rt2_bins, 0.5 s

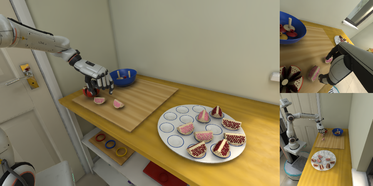R 434 356 93, 1 -2 -100, 83 -56 2, 47, tips 21 19 177, 21 114 178, 9 62 105, -14 57 93, -30 55 85. Base. Camera 282 -365 452, 41 77 -48, 86 -51 -9

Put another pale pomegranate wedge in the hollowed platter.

0 117 150 128 128 128 127 166 128 128 128 128 128 128 128 128 128 128 128 128 128 128 128 128 128 128
